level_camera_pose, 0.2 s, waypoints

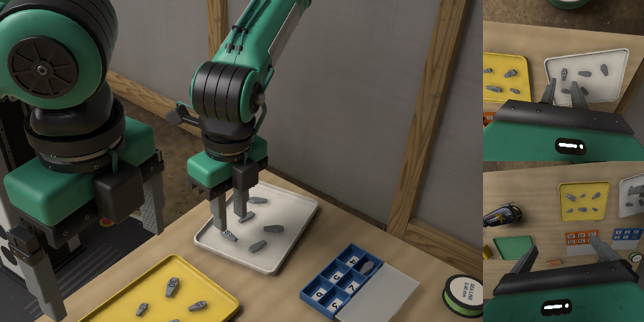R -120 349 320, 0 100 0, 57 0 82, 110. L -17 535 578, 1 100 -1, 73 0 69, 30. Camera 588, 0 60 80, 100 0 0
R470587330500600500557500582110 L496634394501600499573500569030

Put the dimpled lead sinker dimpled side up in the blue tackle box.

L495634395500600499569500573030
